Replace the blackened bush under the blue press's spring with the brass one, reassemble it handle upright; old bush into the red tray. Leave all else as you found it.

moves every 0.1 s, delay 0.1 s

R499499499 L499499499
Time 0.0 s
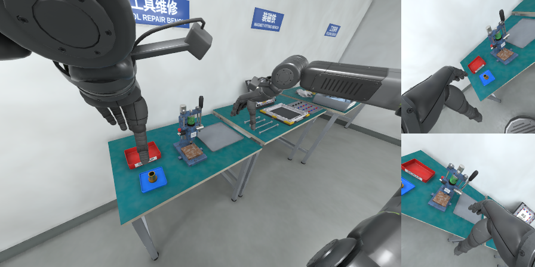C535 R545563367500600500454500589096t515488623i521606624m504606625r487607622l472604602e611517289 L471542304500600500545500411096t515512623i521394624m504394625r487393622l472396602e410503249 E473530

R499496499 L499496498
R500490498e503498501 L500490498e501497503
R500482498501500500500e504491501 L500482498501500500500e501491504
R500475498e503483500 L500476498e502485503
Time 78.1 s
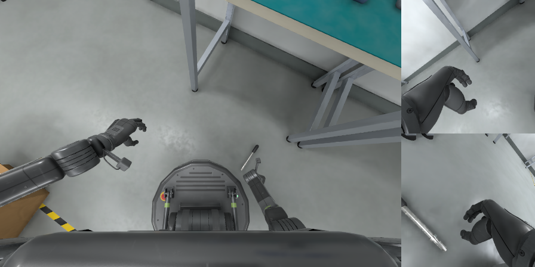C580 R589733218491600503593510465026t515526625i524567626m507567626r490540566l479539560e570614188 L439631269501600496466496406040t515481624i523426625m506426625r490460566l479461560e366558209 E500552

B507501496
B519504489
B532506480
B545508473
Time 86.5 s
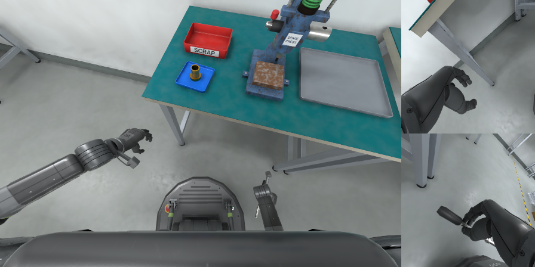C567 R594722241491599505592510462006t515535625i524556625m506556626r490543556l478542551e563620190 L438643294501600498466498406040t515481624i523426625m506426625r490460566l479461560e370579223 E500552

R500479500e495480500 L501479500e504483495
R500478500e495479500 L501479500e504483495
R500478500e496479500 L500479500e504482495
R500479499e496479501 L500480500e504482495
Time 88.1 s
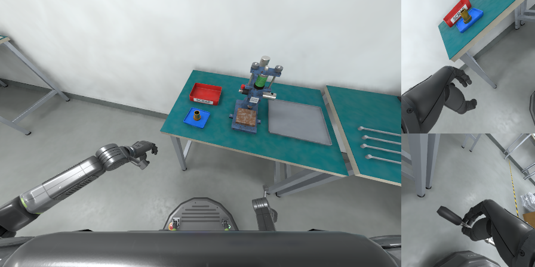C555 R594732264491599505592510462006t515535625i524556625m506556626r490543556l478542551e557629215 L438653318501600497466498406040t515481624i523426625m506426625r490460566l479461560e376593241 E500552

R501479500e497479501 L501480500e502481498
R501478500e497479500 L501479500e502481498
R500479500e497479501 L501480500e503481498
R500479499e497478501 L500479501e502480499
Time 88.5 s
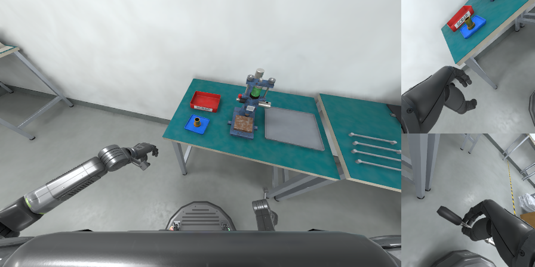C554 R594733267491599505592510462006t515535625i524556625m506556626r490543556l478542551e555630219 L439655322501600497465497406040t515481624i523426625m506426625r490460566l479461560e377594244 E500552

R500477500e497478501 L500478501499500500500e502480499
R500477500e496478501 L500478501e502480499
R500479499e496478502 L501480501e502481498
R500482499e498478504 L501482500e503481498
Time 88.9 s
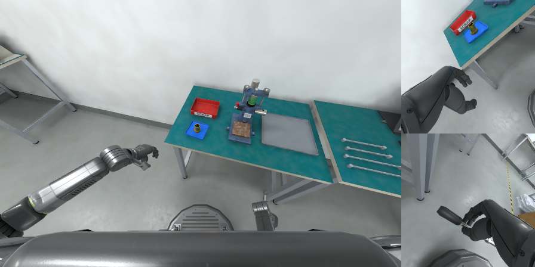C553 R594734269491599505592510461006t515535625i524556625m506556626r490543556l478542551e554631222 L438656324501600496465497406040t515481624i523426625m506426625r490460566l479461560e377596246 E500552

R501485500e499480506 L501485500e503483498
R501488501499500500500e498486505 L500489501e502488498
R501492501e496493503 L500494501e502495499
R500496500t502522492i498489496e496498500
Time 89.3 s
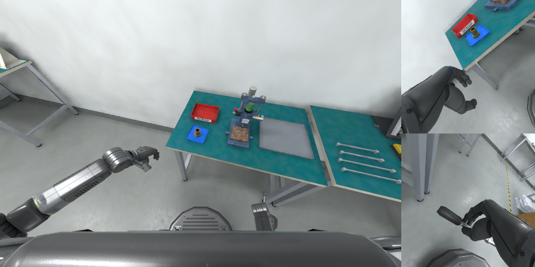C552 R594736270491600504592510461006t515535625i524556625m506556626r490543556l478542551e553632225 L438658325501600496465497406040t515481624i523426625m506426625r490460566l479461560e378597246 E500552

hold
L501498501
hold
hold
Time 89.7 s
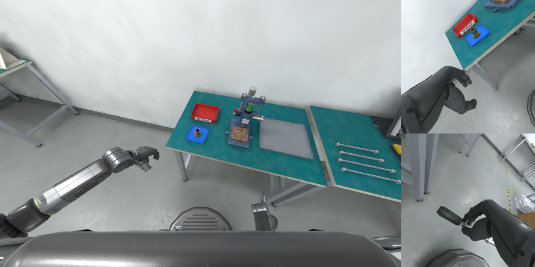C552 R594736270491600504592510461006t515535625i524556626m506556626r490543556l478542551e553632225 L439658325501600496465497406040t515481624i523426625m506426625r490460566l479461560e379598246 E500552

R501480503500497498500e505497483 L498493501501500501500
R501462506499494497500e513494469 L495488501502500501500
R501453508499493497500e523492464 L493485501503499501500
R500454508499493498500e531492470 L494486500
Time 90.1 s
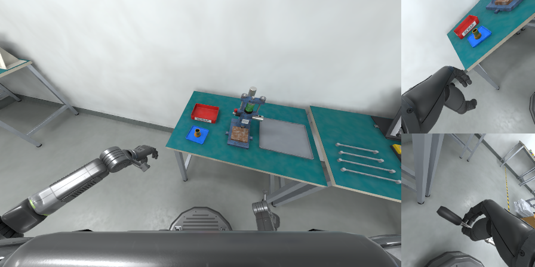C552 R595724272494600503594506467006t515535625i524556626m506556626r490543556l478542551e558630216 L437654326500600499466499406040t515481624i523426625m506426625r490460566l479461560e377595245 E500552

R500454508499492498500e537490475 L496490501
R500454508499491497500e541488480 L499495502501500500500
R500455508499490497500e539487484
R499456508499488498500e529488486
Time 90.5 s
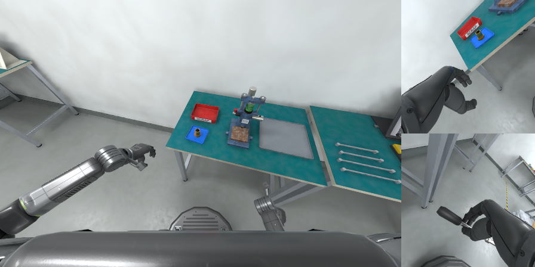C552 R594705275499600501598502479006t515535625i524556626m506556626r490543556l478542551e573625207 L436652326500600500466500406040t515481624i523426625m506426625r490460566l479461560e376593245 E500552

R498457510500484499500e522488486
R497459510500481499500e522488487 L500500500
R497460511500478499500e526486488
R496460512500475500500e530483490
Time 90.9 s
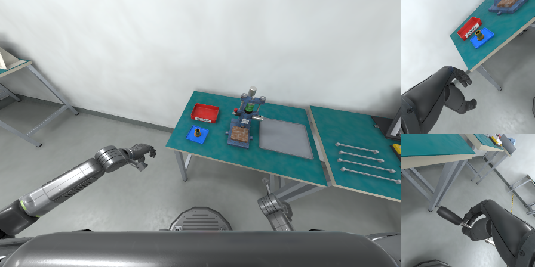C552 R593688278500600500600500505006t515535625i524556626m506556626r490543556l478542551e583620202 L436652326500600500466500406040t515481624i523426625m506426625r490460566l479461560e376593245 E500552

R496461513500474500500e532480492
R496461513500473500500e535478495
R495463514500473500500e537477499
R494466516500472500500
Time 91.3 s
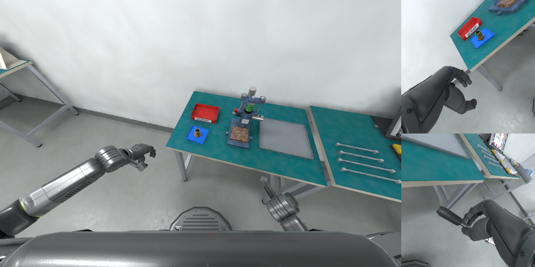C552 R591672283500600500591500542006t515535625i524556626m506556626r490543556l478542551e597611200 L436652326500600500466500406040t515481624i523426625m506426625r490460566l479461560e375593245 E500552

R493471519500472500500
R493476523500473501500
R492482527500473501500
R491487531500473500500e531484526
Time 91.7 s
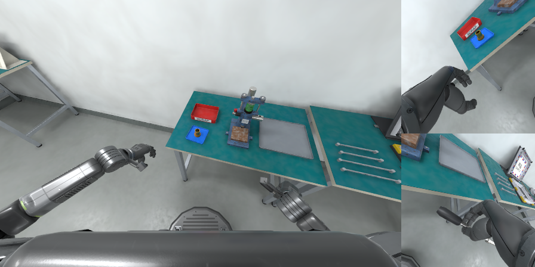C552 R588663292500600500567500574006t515535625i524556626m506556626r490543556l478542551e610604205 L435652326500600500466500406040t515481624i523426625m506426625r490460566l479461560e375593245 E500552

R490492533500473500500
R491495535500473500500
R490496536500473501500
R490495536500472501500
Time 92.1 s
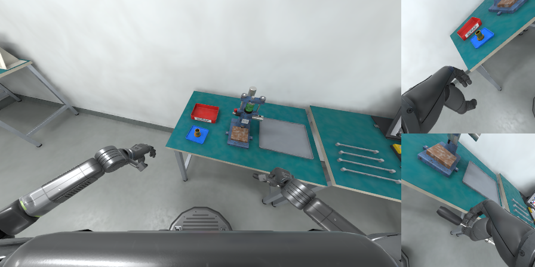C552 R583660306500600500533500594006t515535625i524556626m506556626r490543556l478542551e620598219 L435652326500600500466500406040t515481624i523426625m506426625r490460566l479461560e375593245 E500552

R490495536500472500500
R491496534501475500500
R494497523501484501500
hold
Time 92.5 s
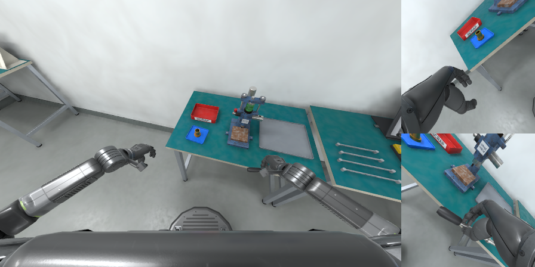C552 R580659318500600500500500600006t515535625i524556626m506556626r490543556l478542551e625594231 L435652325500600500466500406040t515481624i523426625m506426625r490460566l479461560e375593244 E500552

hold
hold
hold
hold
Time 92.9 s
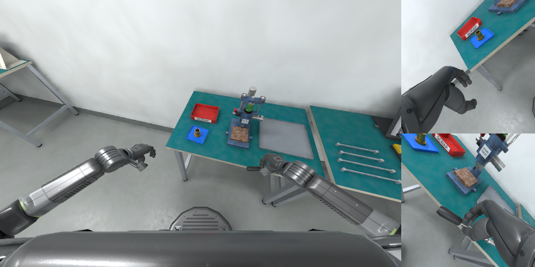C552 R580659318500600500500500600006t515535625i524556626m506556626r490543556l478542551e625594231 L435652326500600500466500406040t515481624i523426625m506426625r490460566l479461560e375593244 E500552

R500499501 B506496495
B517490485
B531483474
B541477466
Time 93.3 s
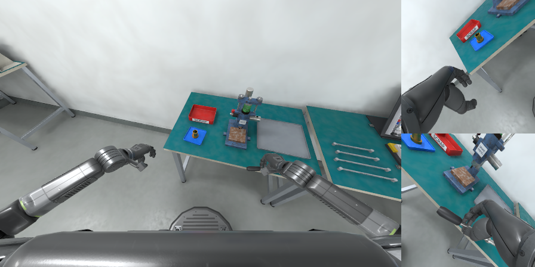C552 R580658320500600501500499600006t515535625i524556626m506556626r490543556l478542551e626594234 L436652327500600501466501406040t515481624i523426625m506426625r490460566l479461560e377594247 E500552

B549471460
B554468455
B555467453
B553469455
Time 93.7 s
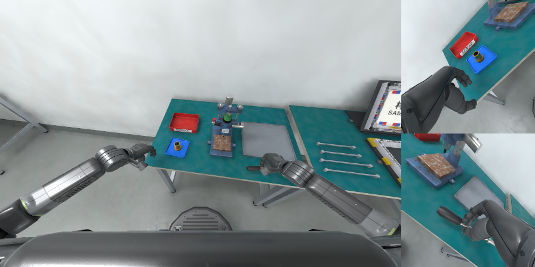C552 R580659318500600500500500600006t515535625i524556626m506556626r490543556l478542551e625594231 L436652325500600500466500406040t515481624i523426625m506426625r490460566l479461560e375593244 E500552

B548472460
B541476466
B530483474
B518490485
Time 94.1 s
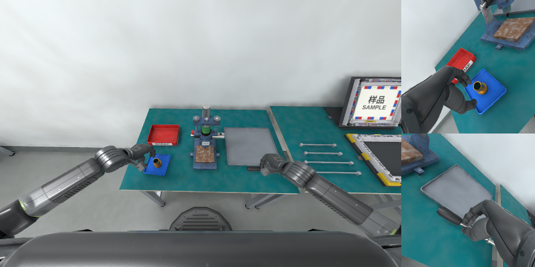C552 R579660318499600500500500600006t515535625i524556626m506556626r490543556l478542551e625594229 L435652325500600499466499406040t515481624i523426625m506426625r490460566l479461560e374593242 E500552

hold
hold
hold
hold
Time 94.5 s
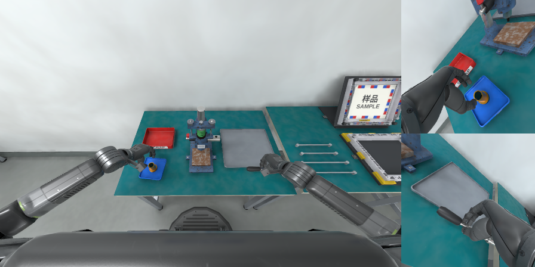C552 R580659318500600501500499600006t515535625i524556626m506556626r490543556l478542551e626594231 L435652326500600500466500406040t515481624i523426625m506426625r490460566l479461560e375593245 E500552

hold
hold
hold
hold
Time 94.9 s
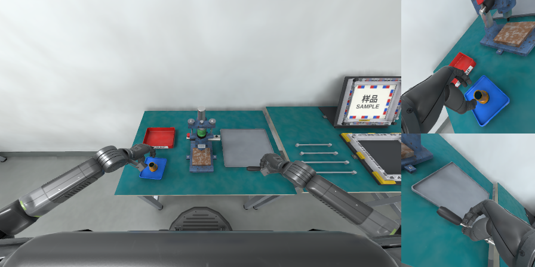C552 R580659318500600500500500600006t515535625i524556626m506556626r490543556l478542551e625594231 L435652325500600500466500406040t515481624i523426625m506426625r490460566l479461560e375593244 E500552

hold
R492502526
R485505552
R480505567
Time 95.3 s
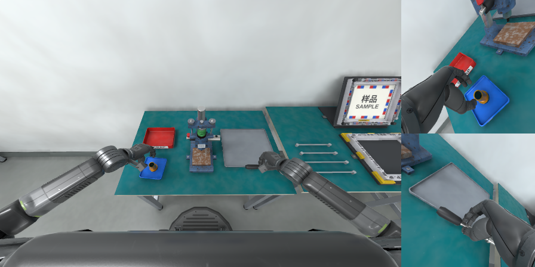C552 R577660329500600501500499600006t515535625i524556626m506556626r490543556l478542551e620601239 L435652326500600500466500406040t515481624i523426625m506426625r490460566l479461560e375593245 E500552

R480506562
R484511547
R490517530
R497518513
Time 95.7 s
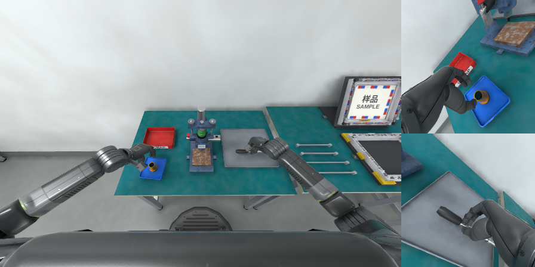C552 R570665348500600500500500600006t515535625i524556626m506556626r490543556l478542551e609611254 L436652325500600500466500406040t515481624i523426625m506426625r490460566l479461560e376593244 E500552

R500515504
R501508500
hold
hold
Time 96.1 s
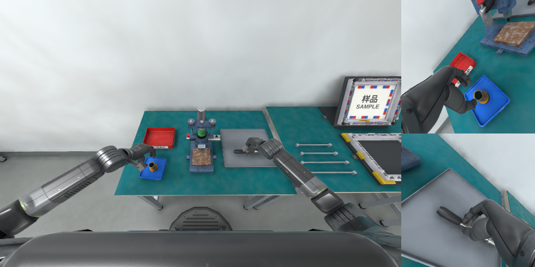C552 R570670349500600500500500600006t515535625i524556626m506556626r490543556l478542551e607612255 L435652325500600500466500406040t515481624i523426625m506426625r490460566l479461560e375593244 E500552

hold
R500499500t500512497i499494498m500495498
Rt501500500i500499500m500499500
Rt500499500i500501500m500501500
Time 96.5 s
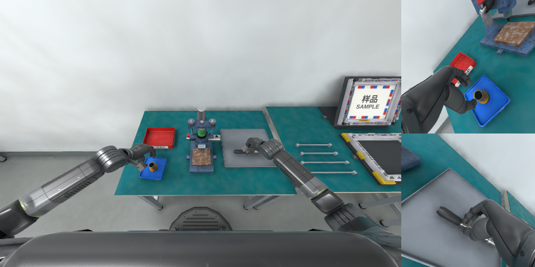C552 R570670349500600500500500600008t515534625i524556626m506557626r490543556l478542551e607612255 L436652325500600500466500406040t515481624i523426625m506426625r490460566l479461560e375593244 E500552

Rt500499500i500502500m500502500
Rt500499499i500503499m500502499
Rt500498500i500503500m500503500
Rt500493499i500508500m500508500r500498504l500499503
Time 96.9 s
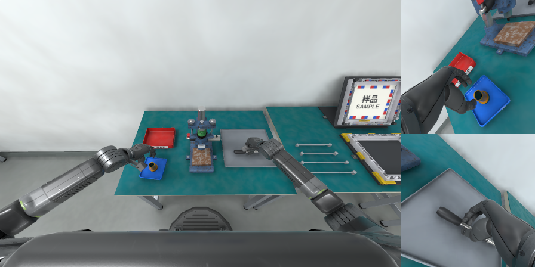C552 R570670349500600500500500600012t515532625i524559625m506559626r490543556l478542551e607612255 L436652325500600500466500406040t515481624i523426625m506426625r490460566l479461560e375593244 E500552

Rt500492499i500510500m500510500
Rr500498507l501498506
Rt500497500r500500504l500499503
Rr500500504
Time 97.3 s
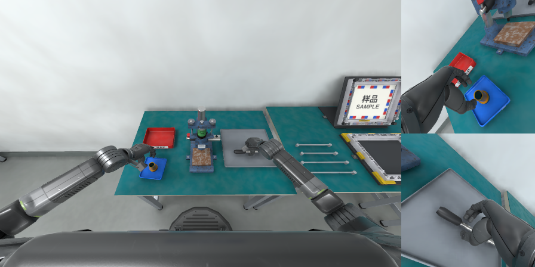C552 R570670349500600500500500600030t515524624i524569625m506569626r490541562l478540556e607612255 L436652325500600500466500406040t515481624i523426625m506426625r490460566l479461560e375593244 E500552

Rl500500502
Rt500501500i499500500r500500502
Rr500500502
Rl501500502
Rr500499501
hold
R500492500 L500500498
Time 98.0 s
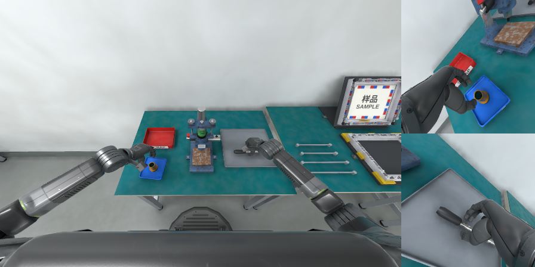C552 R570670349500600500500500600030t515524624i523569625m506569626r490541566l479539559e607612255 L436652325500600500466500406040t515481624i523426625m506426625r490460566l479461560e375593244 E500552

R500480500 L501502495
R500469501 L501502494
R501466500
R500473500
